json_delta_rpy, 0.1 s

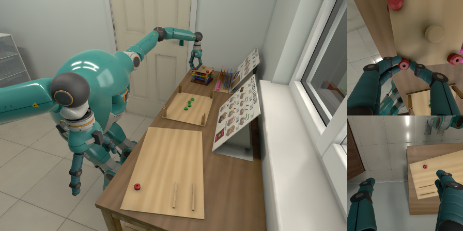R 365 -471 251, 0 0 -100, 0 100 0, 126, tips 0 -75 146, 12 74 147, -12 74 147. L 386 723 123, 1 0 -100, 94 -33 1, 16, tips 0 17 145, 12 -16 146, -12 -17 147. Base. Camera 667 -733 666, -24 78 -57, 95 31 3

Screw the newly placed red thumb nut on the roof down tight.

{"left": {"grip": 0.00, "thumb": {"thumb_x": 0.0, "thumb_y": -2.2, "thumb_z": -1.0}, "index": {"index_x": 0.0, "index_y": 1.8, "index_z": -1.2}, "middle": {"middle_x": 0.0, "middle_y": 1.2, "middle_z": -0.2}}}
